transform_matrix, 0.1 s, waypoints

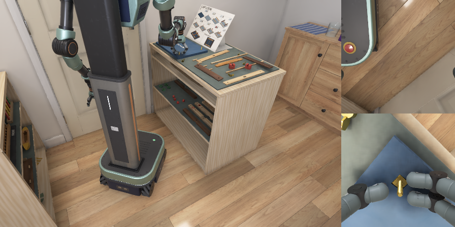R 535 -216 834, 1 -3 -100, 1 100 -3, 18, tips 0 -19 129, 12 17 131, -12 17 131. L 80 285 549, 0 6 -100, 3 100 6, 126, tips 0 75 145, 12 -74 147, -12 -74 147. Base. Camera -967 -564 1480, 75 21 -62, 27 -96 0
right matrix: -1.000 0.013 0.008 0.535 0.013 0.999 -0.034 -0.216 -0.008 -0.034 -0.999 0.834; gripper: 0.018; thumb: 0.000 -0.019 0.129; index: 0.012 0.017 0.131; middle: -0.012 0.017 0.131
left matrix: -1.000 0.027 -0.004 0.080 0.026 0.998 0.060 0.285 0.006 0.060 -0.998 0.549; gripper: 0.126; thumb: 0.000 0.075 0.145; index: 0.012 -0.074 0.147; middle: -0.012 -0.074 0.147
base: 0.000 0.000 0.000

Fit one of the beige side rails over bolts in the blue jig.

right matrix: -1.000 0.013 0.000 0.535 0.013 0.999 -0.033 -0.216 0.000 -0.033 -0.999 0.860; gripper: 0.019; index: 0.012 0.016 0.131; middle: -0.012 0.016 0.131
left matrix: -1.000 0.023 -0.004 0.079 0.023 0.998 0.060 0.285 0.005 0.060 -0.998 0.549
